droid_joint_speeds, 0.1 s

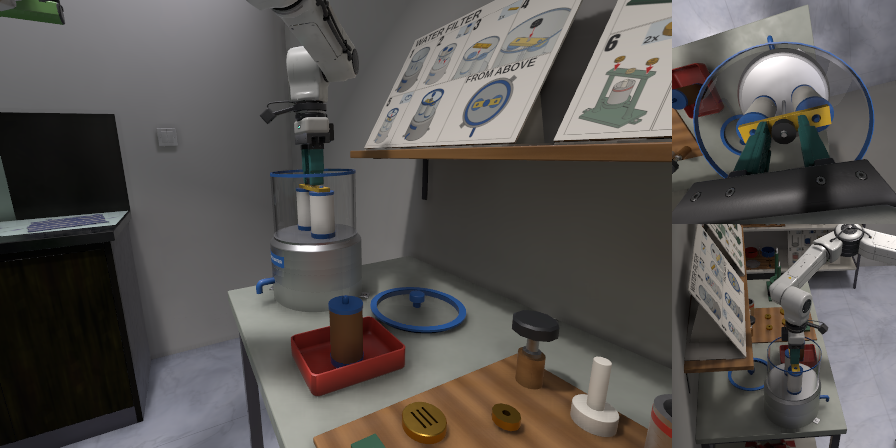R joints 42 95 -104 82 -83 76 -130, 863 4 264, 0 0 -100, 19 98 0, 37. Torso joints 519. Camera 522 -630 321, 52 83 -22, 84 -53 -3

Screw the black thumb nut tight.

[0.00, -0.01, 0.02, 0.00, -0.01, 0.02, -0.65, 0.60, 0.000]
